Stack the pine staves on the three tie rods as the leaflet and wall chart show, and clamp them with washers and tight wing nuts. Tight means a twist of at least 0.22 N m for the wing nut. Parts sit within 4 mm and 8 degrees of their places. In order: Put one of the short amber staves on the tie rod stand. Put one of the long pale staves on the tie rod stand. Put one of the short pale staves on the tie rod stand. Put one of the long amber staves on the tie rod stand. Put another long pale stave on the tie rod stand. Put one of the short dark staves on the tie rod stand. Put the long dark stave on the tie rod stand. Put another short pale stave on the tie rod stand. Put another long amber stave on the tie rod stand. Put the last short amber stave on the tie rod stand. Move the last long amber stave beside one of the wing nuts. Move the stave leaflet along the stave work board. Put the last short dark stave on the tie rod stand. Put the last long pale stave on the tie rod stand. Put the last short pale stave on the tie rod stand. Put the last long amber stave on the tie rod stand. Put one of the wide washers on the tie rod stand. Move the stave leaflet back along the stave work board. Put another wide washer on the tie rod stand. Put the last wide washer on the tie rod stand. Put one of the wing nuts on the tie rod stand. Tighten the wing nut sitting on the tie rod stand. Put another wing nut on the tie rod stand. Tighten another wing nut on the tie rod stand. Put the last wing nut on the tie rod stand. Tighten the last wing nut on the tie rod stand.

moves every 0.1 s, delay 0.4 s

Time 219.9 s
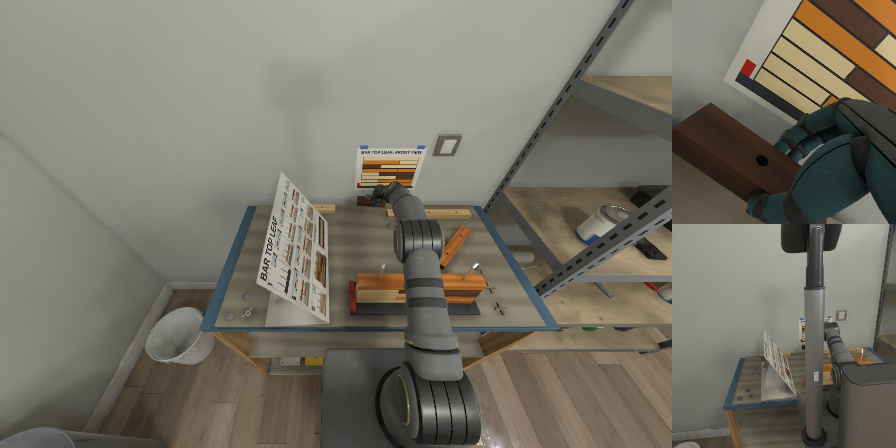C547 R542657428480596521513481597035t513514604i518562605m504562605e543590319 E500547

B498544502
R497499499 B498555502
B498561503
B498561503
B498557503
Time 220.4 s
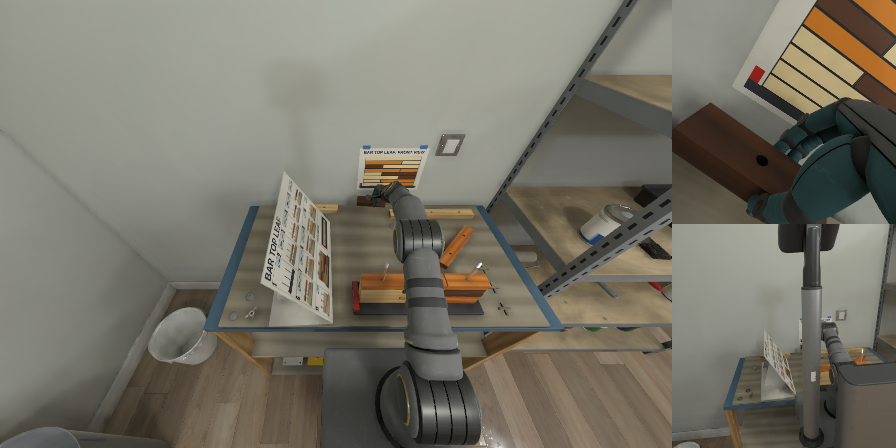C547 R541657428480596521513481597035t513514604i518562605m504562605e541590319 E500547

B498549502
B499537501
B500521501
hold
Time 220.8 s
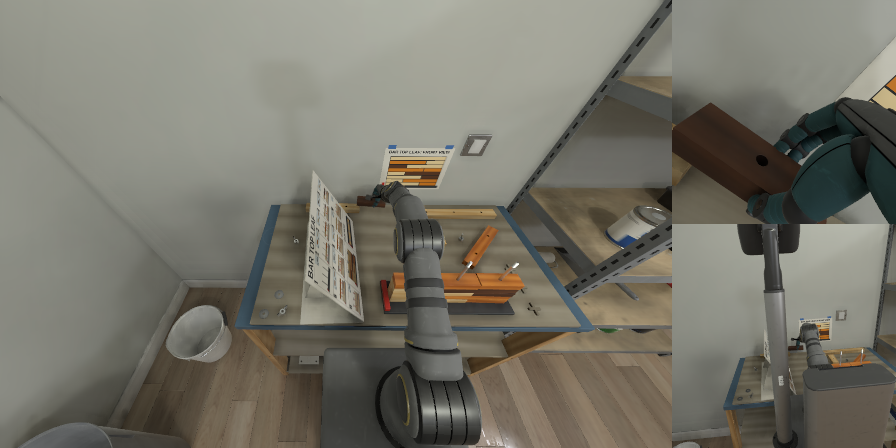C547 R542657428480596521513481597035t513514604i518562605m504562605e543590319 E500547

hold
hold
Rt501523494m500493499
hold
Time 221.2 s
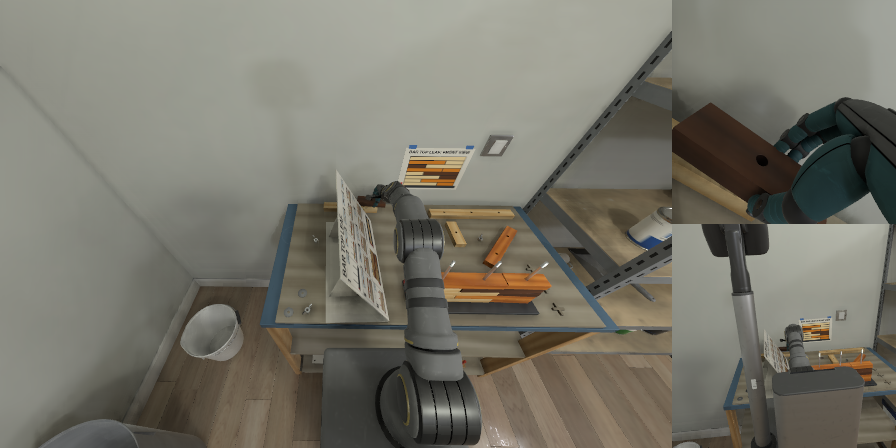C547 R543657428481596521513481597035t513514604i518562605m504562605e544590319 E500547

hold
hold
R502487497
R505475493
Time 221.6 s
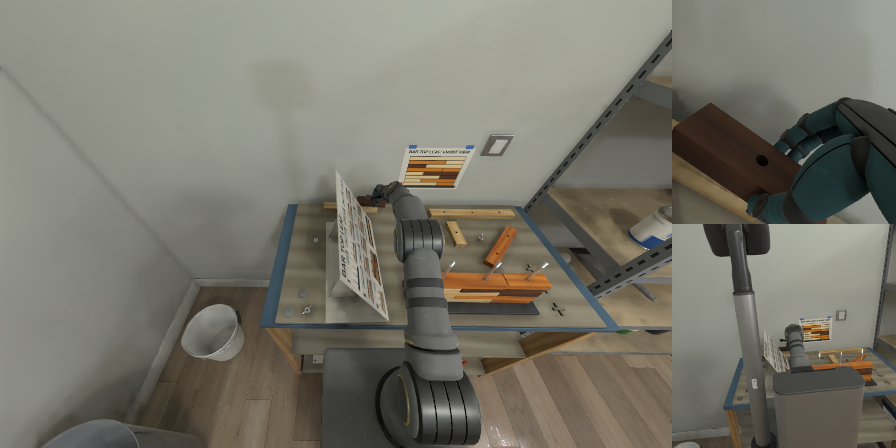C547 R542657428480596521513481597035t512515604i518562605m503562605e543590319 E500547

R513462482
R521459471
R528461460
R532467454
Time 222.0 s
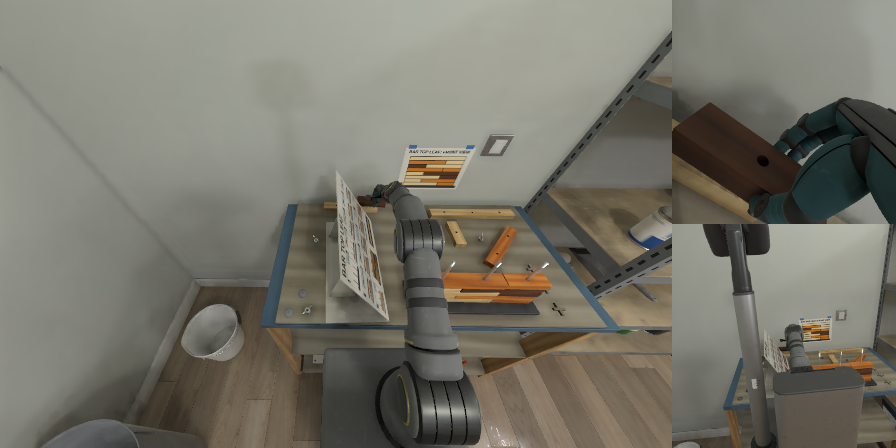C547 R542657427480596521513481597035t512515604i518562605m503563606e543590319 E500547

R534473450499499500500
R535477448498499501500
R534479446496498501500
R533480445495497501500
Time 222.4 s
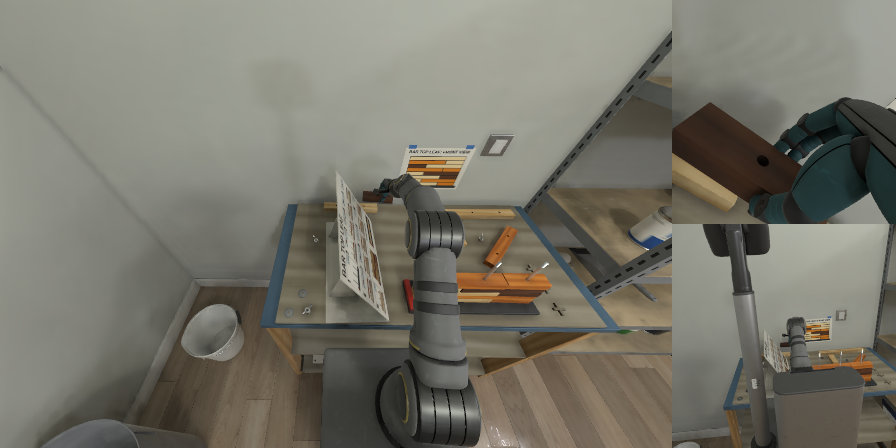C547 R547644420480596522513481597035t512515604i518562605m503563606e546577312 E500547

R531480444494497501500
R529480443493497502500
R527480442493496502500
R525480441492496502500t503522495
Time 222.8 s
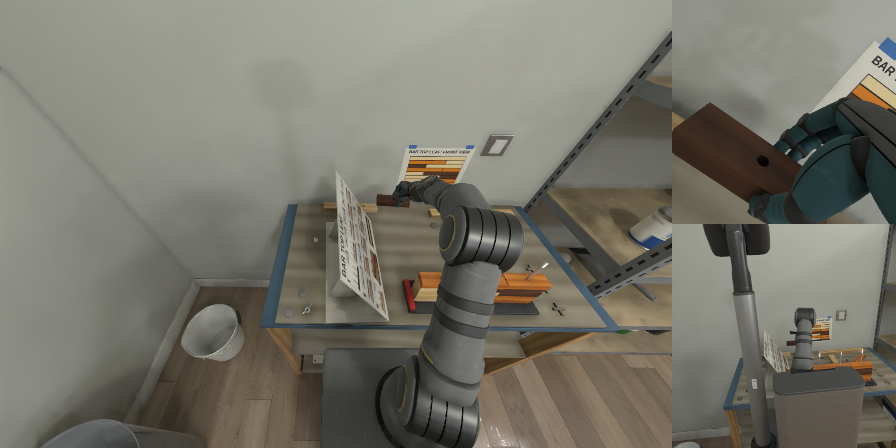C547 R560635401480596520512482598035t512515604i518562605m503563606e555561295 E500547

R523480441492496502500
R522480441492496502500
R520480440492496502500
R520480440493497502500
